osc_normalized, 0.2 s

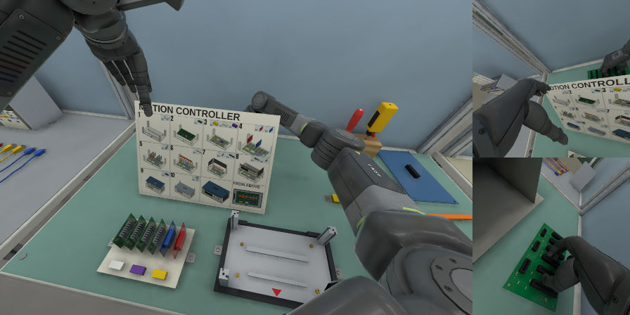R 644 -253 18, 2 3 -100, 52 85 4, 38, tips 15 22 124, 24 74 125, 6 74 125, -10 40 65, -21 39 59. L 504 9 328, 0 0 -100, -100 0 0, 96, tips 15 12 123, 21 -106 124, 4 -106 125, -13 -107 122, -28 -104 102. Base. Camera 99 -33 503, 65 -29 -70, -38 -92 2

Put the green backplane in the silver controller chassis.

[0.002, 0.001, 0.010, 0.000, 0.000, 0.000, 0.55, 0.003, 0.052, -0.017, -0.005, -0.031, -0.007, 0.001, -0.027, -0.008, 0.000, 0.000, -0.010, 0.000, 0.000, -0.009, 0.000, 0.000, 0.000, 0.000, 0.000, 0.000, -1.00, 0.000, 0.000, 0.000, 0.000, 0.000, 0.000, 0.000, 0.000, 0.000, 0.000, 0.000, 0.000, 0.000, 0.000, 0.000, 0.000, 0.000, 0.000]
